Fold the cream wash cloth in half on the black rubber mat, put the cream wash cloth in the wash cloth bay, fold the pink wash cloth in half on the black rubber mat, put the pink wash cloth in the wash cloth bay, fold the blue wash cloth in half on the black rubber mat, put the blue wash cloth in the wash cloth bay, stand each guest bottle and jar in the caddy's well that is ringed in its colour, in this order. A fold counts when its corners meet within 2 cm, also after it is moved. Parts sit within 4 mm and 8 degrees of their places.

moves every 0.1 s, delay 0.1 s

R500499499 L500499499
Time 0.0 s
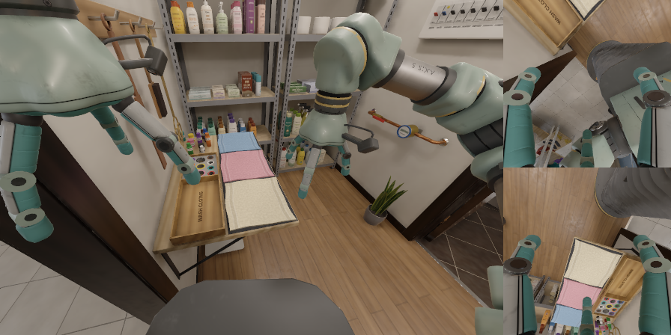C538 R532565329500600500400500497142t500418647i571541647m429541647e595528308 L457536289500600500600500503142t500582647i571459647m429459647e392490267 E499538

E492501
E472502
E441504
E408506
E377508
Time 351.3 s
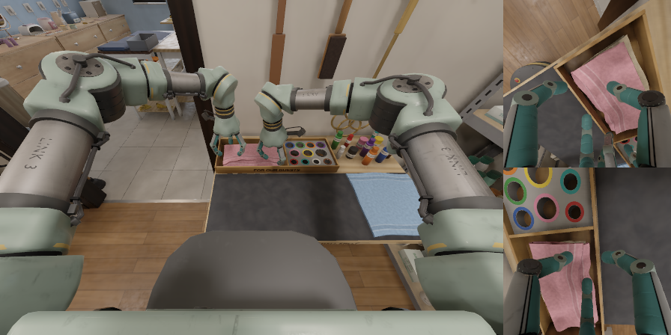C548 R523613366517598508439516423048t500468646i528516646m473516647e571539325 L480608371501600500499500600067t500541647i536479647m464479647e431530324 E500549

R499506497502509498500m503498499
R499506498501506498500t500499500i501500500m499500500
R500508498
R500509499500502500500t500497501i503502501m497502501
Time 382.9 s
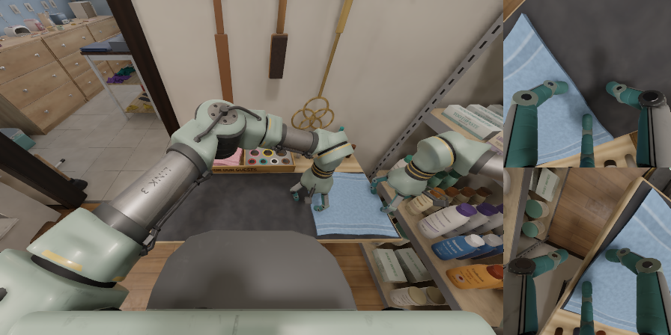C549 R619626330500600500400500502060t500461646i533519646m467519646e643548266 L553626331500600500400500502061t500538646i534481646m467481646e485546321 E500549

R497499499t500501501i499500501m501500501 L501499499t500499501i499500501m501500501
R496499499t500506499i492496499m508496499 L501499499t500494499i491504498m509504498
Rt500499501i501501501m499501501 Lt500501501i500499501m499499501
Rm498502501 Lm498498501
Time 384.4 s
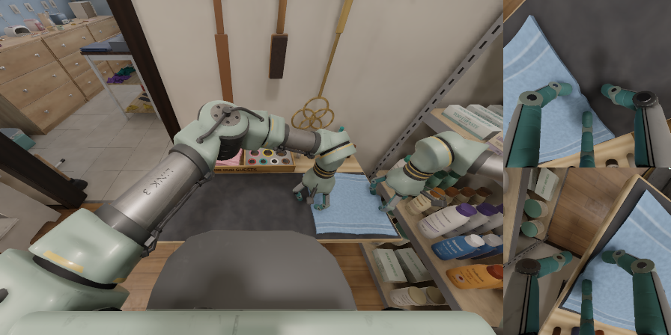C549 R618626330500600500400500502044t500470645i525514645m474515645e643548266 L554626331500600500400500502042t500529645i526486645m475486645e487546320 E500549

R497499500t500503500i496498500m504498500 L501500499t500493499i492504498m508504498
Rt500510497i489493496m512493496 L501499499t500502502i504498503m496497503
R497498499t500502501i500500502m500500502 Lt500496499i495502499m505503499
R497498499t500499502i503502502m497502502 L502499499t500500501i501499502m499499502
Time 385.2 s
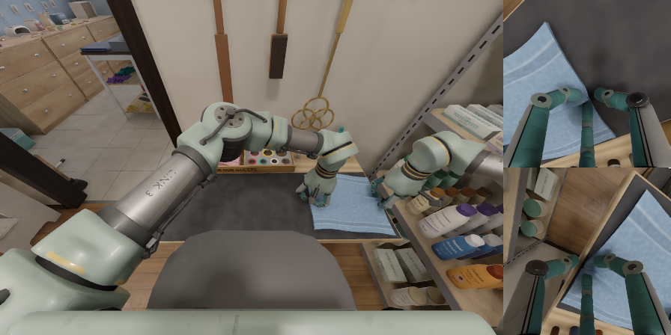C549 R616626330500600500400500502025t500478645i517510645m483510645e643548267 L555626331500600500400500502013t500517643i512494642m489494642e488546320 E500549

Rt500502500i498499500m502499500 Lt500506504i508495505m492495505
Rt500506498i493496497m508496497 Lt500497499i496502499m504502499
R499498499t500490505i512508506m488507506 Lt500505503i509495505m492495504
Rt500493503m490506504 Lm493496503
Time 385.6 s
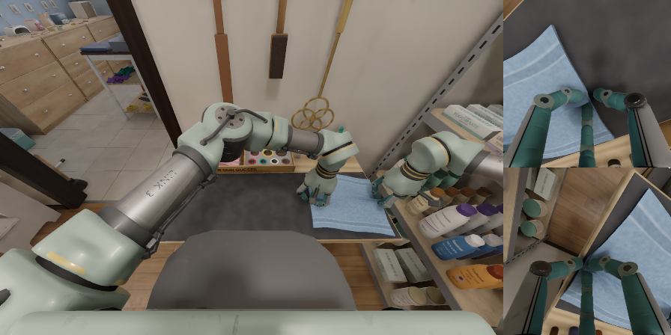C549 R616626330500600500400500502010t500485644i510506643m490506643e643548267 L555626331500600500400500502017t500519645i513492644m487493644e488546319 E500549

Li509495504
Li508496503m494496502
Rm496502501 Li507496502m495497502
Ri504502501m497502501 Li506496502m495497502
Rm497502502 Li506496502
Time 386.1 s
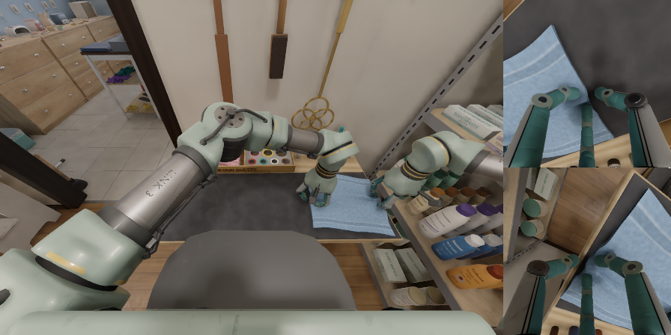C549 R616626330500600500400500502029t500477647i519511646m480511646e643548267 L555626331500600500400500502028t500522647i519489646m481489646e488546320 E500549

hold
Rt500498500i505503501m496503501 Lt500502500i507496502m494497501
R499498499i506503501m495503501 L500499498t500503500i508496502m493496501
R499497499 L500498498t500502500
R499496498500501500500t500497500i507504501m493504501 L500497499500502500500t500503500i509495501m492496501
R499495497500503501500t500498500 L499496500500504501500i508495501
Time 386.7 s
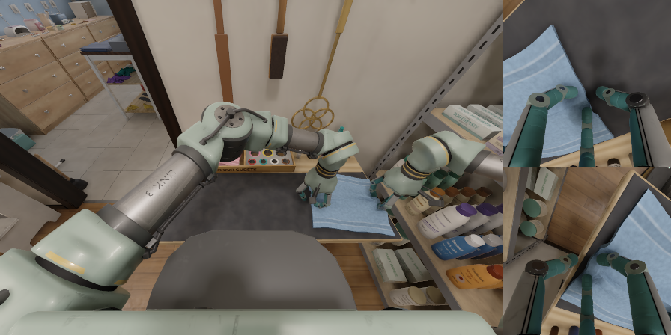C549 R616625330500600500400500502035t500475647i523513647m478513647e643548267 L555626331500600500400500502036t500525647i523487647m477487647e488546320 E500549

R499495496500505501500t500497500i506503501m494504501 L498496502500505501500t500504500i508495501m494497501
R498496495500505501500t500498500i503502500 L498496504500505501500m495497500
R498496495500504500500t500497500i500500499m499501500 L497497505500504501500t500503500i504497500
R498497495t500497500m501499499 L497497506t500503500m496498500
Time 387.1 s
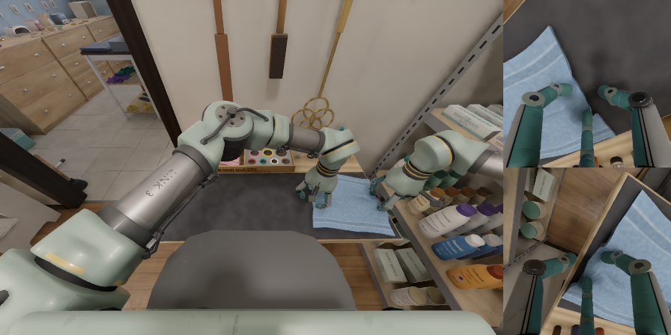C549 R616625329499600500400499507046t500472647i528516647m472516648e643548265 L555625332499600500400499507048t500528647i530482648m471483647e489545319 E500549

R498497495t500497500 L497498506i498502499m498499500
R498497494 L498498505i496503499m501501500
L498498504m503502499
R499498496 Lm504502500
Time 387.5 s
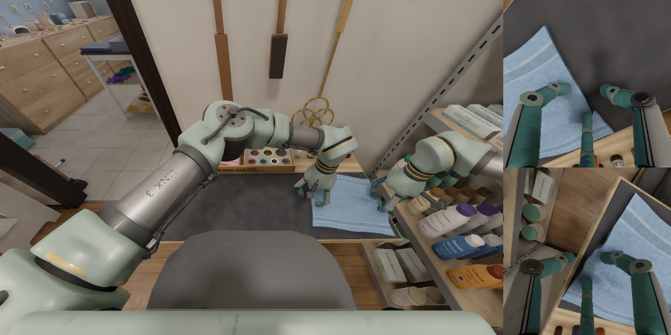C549 R615624327499600500400499508046t500469647i527516646m473515647e643548264 L555625334499600500400499509050t500531647i529483647m470483647e489545319 E500549

hold
hold
hold
R499499500493500498500 L499499498506500501500i499500500
R498498501486500496500 L499499497510500502500e505500498
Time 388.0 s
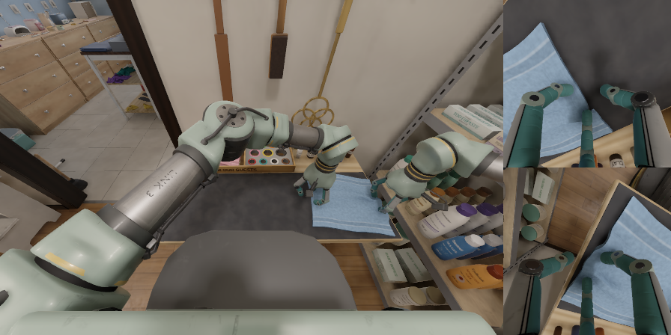C549 R615624327499600500400499508046t500469647i527516646m473515647e643548264 L555625335499600500400499509047t500531647i528484647m473484647e489545319 E500549

R497498503482500496500 L499499496513500502500
R497498503482500498500 L499500496511500501500
R498499503484500499500 L499500497509500500500e499504500
R498499502488500500500 L499500497507500499500
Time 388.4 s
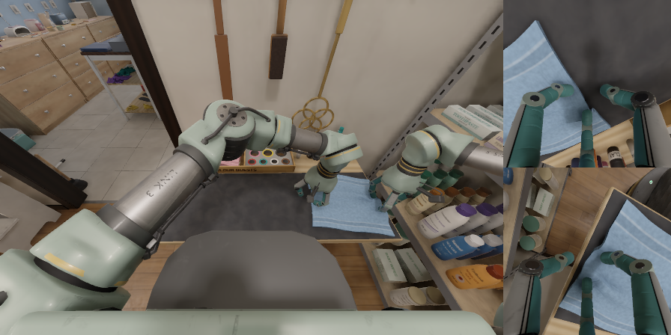C549 R615624327503598482400504508046t500469647i527516646m473515647e639546276 L554625334497599512400496508046t500531647i527484647m473484647e489544319 E500549

R498499502492500500500m500501500 L499500497
R498499502496499500500 L499500496502499500500e500508500
R499499503 L499500495e500509500
R499499505500498500500m499502501 L499500493500498500500e500510501
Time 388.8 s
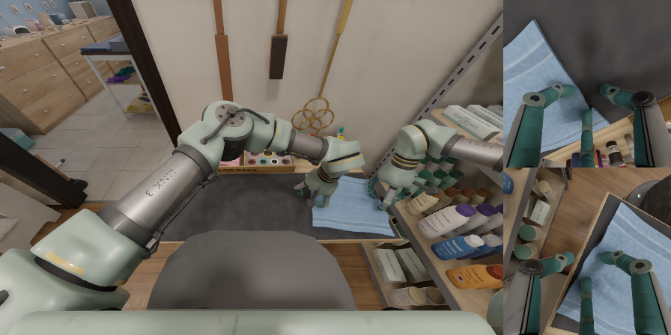C549 R615624328502596474400505507045t500469647i527515646m474514646e637546280 L555625334497599517400496508045t500531647i526485646m473484647e489546319 E500549

R499499507500498500500m498503501e497501505 L498499492500498500500i502500501e500510500
R499499508500498500500e495500510 L498499490500498500500i504500501e499510501
R499499508500498500500m496503501 L498499490500498500500i505499501e500509500
R500499507500498500500 L499499490500498500500i505499501e502508499
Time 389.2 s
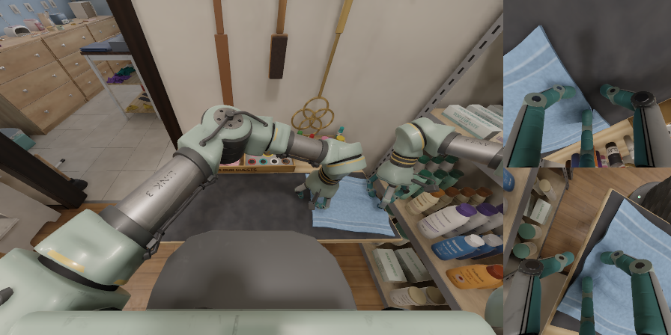C549 R615624330503596473400504505044t500469647i527516646m476515646e636546283 L554625332497599517400496506044t500531647i524485646m473484647e488549320 E500549

R500498508500498500500m495502502 L499499490500498500500i505499501e502508499
R500498508500498500500m494502502 L499499490500498500500i506499502e502508499
R499499507500498500500 L499500491500498500500e502507499
R500500506500498499500 L498499492500498500500i505498501e500506500
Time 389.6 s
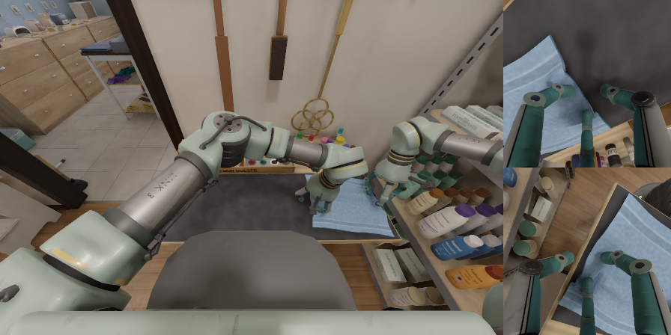C549 R615625333503596473400504503045t500469647i527516646m475517647e634546285 L554626329497599517400496503045t500531647i525485646m473484647e488551320 E500549

Rm494500501 L499499494
Li507498502
hold
Rm492499502 Li508498502
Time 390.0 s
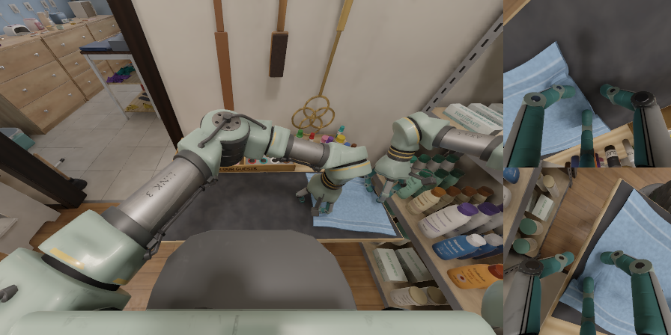C549 R611628331504596474400504501045t500469647i527516646m475517646e630550282 L550629324496599516400496502045t500531647i525485646m473484647e484555317 E500549

hold
R499499499 L499500498
Rm492499501 Li507497502
R499498500 L499498498
R500496500m492499501 L499496498
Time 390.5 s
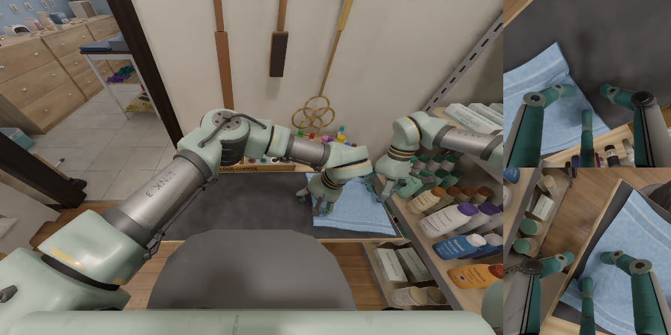C549 R611628331504596473400504501046t500469647i527516646m474516647e630550283 L550628324496599516400496502045t500531647i526485647m473484647e484555317 E500549

R500495499501500500500 L499495499499500500500
R500495497504500500500 L500496502498500500500
R499497494507500500500 L500497505496500500500i505498500
R499498491511500500500m498500501 L500498508494501500500i502499500
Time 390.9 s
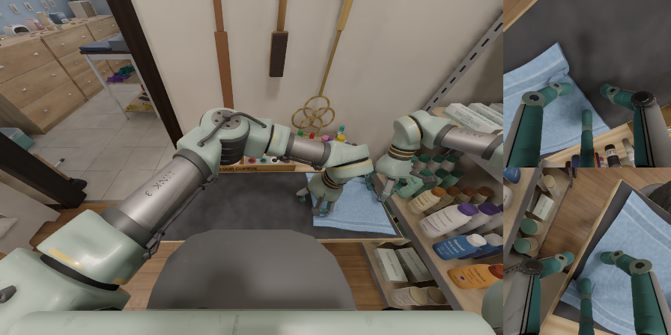C549 R611627331504597475400504501048t500469647i527515646m469515647e631549280 L550628324496599515400496502049t500531647i531483648m473484647e483554317 E500549

R499499489514500500500m500501500 L500498510492501500500
R499499487516500501500m504501500 L500499511490501499500i496501499
R499499488516500501500m506500499 L501499511491501499500i495502499
R499500490513501501500m505500499 L500499509492501499500i495502499
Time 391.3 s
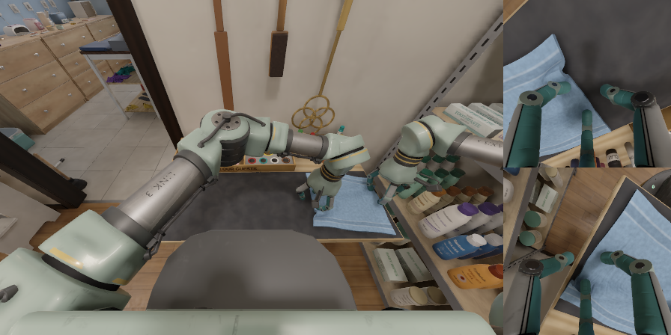C549 R611627328504599490400504502049t500469647i527516646m469516648e636551270 L550628327496600506400496503049t500531647i531483647m473484647e483556317 E500549

R498500493509501499500 L500500506495501500500
R498501496505500498500 L500501503497500502500e508512495
R498502498502500497500 L500502501499500503500e509517494
R499503499 L499503499e507523495
